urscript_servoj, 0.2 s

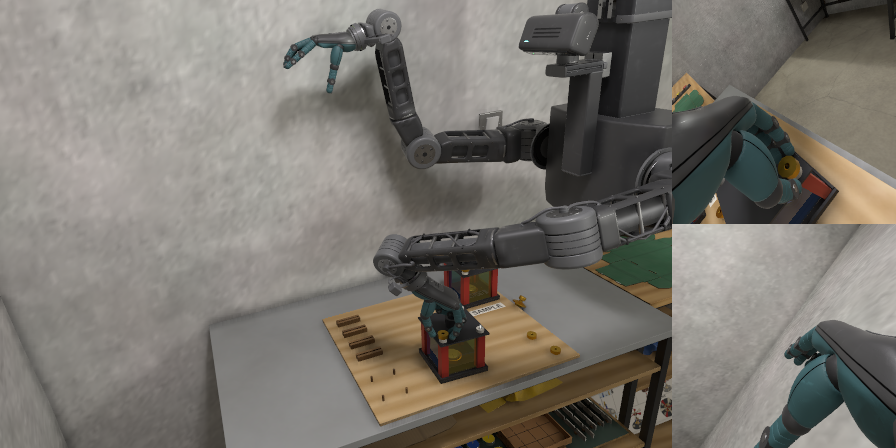R joints 88 13 -10 81 11 -94 8, 666 -286 710, 59 -6 -80, 80 -7 59, 96, tips 15 -12 123, 21 106 124, 4 106 125, -13 107 122. L joints 88 8 -106 59 112 -108 -154, 518 74 145, 1 -1 -100, 91 -42 1, 28, tips 16 -25 124, 24 -69 126, 6 -68 125, -10 -42 57. Torso joints 357. Base. Camera 970 881 830, -25 -88 -39, -94 31 -10
servoj([1.5390, 0.2351, -0.1683, 1.4096, 0.1854, -1.6419, 0.1375]) # right
rq_move(0) # right
set_thumb([0.015, -0.012, 0.123]) # right
set_index([0.021, 0.106, 0.124]) # right
set_middle([0.004, 0.106, 0.125]) # right
set_ring([-0.013, 0.107, 0.122]) # right
servoj([1.5279, 0.1332, -1.8433, 1.0226, 1.9592, -1.8844, -2.6832]) # left
rq_move(181) # left
set_thumb([0.016, -0.025, 0.124]) # left
set_index([0.024, -0.069, 0.126]) # left
set_middle([0.006, -0.068, 0.125]) # left
set_ring([-0.010, -0.042, 0.057]) # left
set_torso([0.357])
set_base([0.000, 0.000, 0.0000])

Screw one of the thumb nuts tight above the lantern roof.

servoj([1.5343, 0.2359, -0.1677, 1.4147, 0.1855, -1.6424, 0.1382]) # right
servoj([1.4982, 0.2175, -1.7889, 1.0214, 2.0995, -1.7698, -2.3182]) # left
rq_move(170) # left
set_thumb([0.015, -0.023, 0.124]) # left
set_index([0.024, -0.071, 0.125]) # left
set_middle([0.006, -0.071, 0.125]) # left
set_ring([-0.010, -0.041, 0.063]) # left
set_torso([0.358])
set_base([0.000, 0.000, 0.0002])
